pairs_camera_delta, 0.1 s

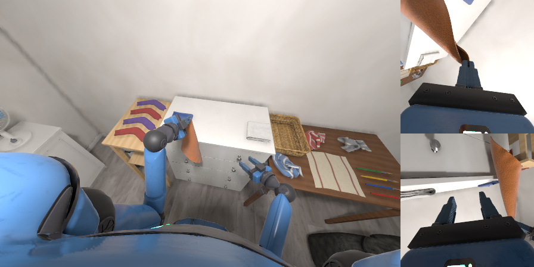R 248 153 725, -43 -39 81, -89 35 -30, 55. L -62 -63 630, 40 -39 83, -40 -89 -23, 2. Base. Head 11 52. Camera 1117, 0 -62 -78

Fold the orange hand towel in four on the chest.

R: position x=-9 y=+0 z=+4 rotation rx=+1.8 ry=-3.9 rz=-2.6 | L: position x=+9 y=-14 z=-11 rotation rx=+4.5 ry=-1.0 rz=+5.9 grip=-2 | base forward=+0 left=+0 turn_left=+0.0
